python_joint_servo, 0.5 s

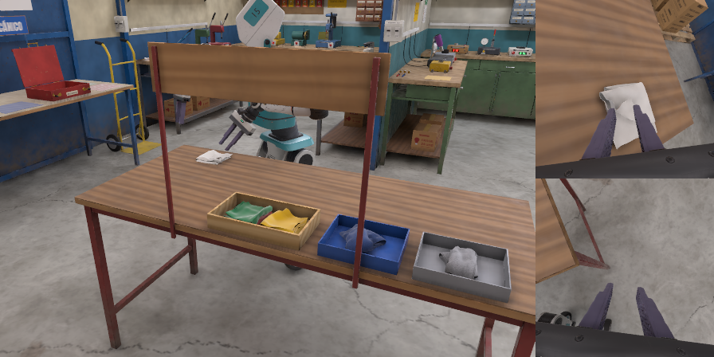R joints -50 122 42 113 98 -60 46, 468 -297 895, 21 6 -98, 2 -100 -5, 44. L joints 62 75 -74 141 50 -57 104, 428 190 879, 56 -32 -77, 33 -76 55, 33. Torso joints 312. Base. Camera 1278 1944 1523, -49 -78 -39, -85 53 0
right.servo_j([-0.865, 2.137, 0.726, 1.967, 1.710, -1.050, 0.801])
right.gripper.move(0.044)
left.servo_j([1.077, 1.304, -1.299, 2.453, 0.873, -0.994, 1.811])
left.gripper.move(0.033)
torso.move(0.312)
base.move(0.000, 0.000, 0.000)

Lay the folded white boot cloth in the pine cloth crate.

right.servo_j([-0.865, 2.137, 0.726, 1.967, 1.710, -1.050, 0.800])
left.servo_j([1.226, 0.864, -1.332, 2.333, 0.861, -1.582, 1.917])
left.gripper.move(0.039)
